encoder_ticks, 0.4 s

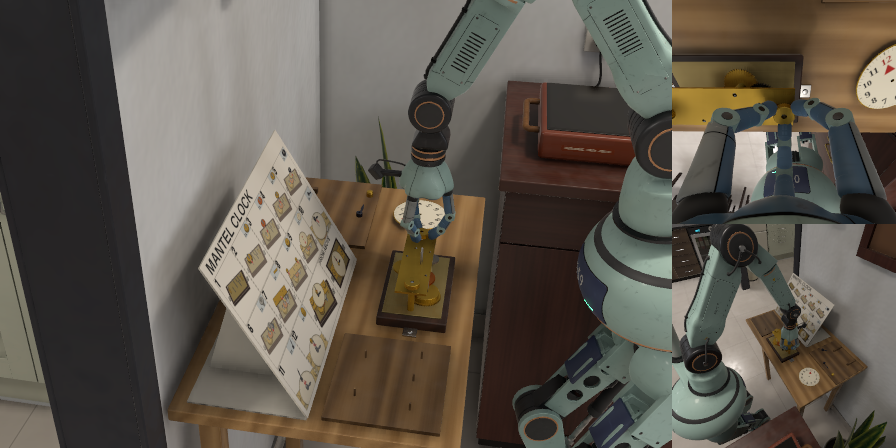R joints 11 19 127 4 26 120, 356 -70 887, 1 1 -100, -70 -72 -1, 19, tips 0 -18 146, 16 8 146, -14 9 146. Torso joints 270. Base. Camera 597 1303 1816, -5 -83 -55, -100 6 0
2171,2261,3496,2098,2340,3408,19,0,-18,146,16,8,146,-14,9,146,270,0,0,2048

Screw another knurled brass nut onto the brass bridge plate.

2167,2262,3498,2086,2336,3926,22,0,-20,146,18,10,146,-16,10,146,270,0,0,2048
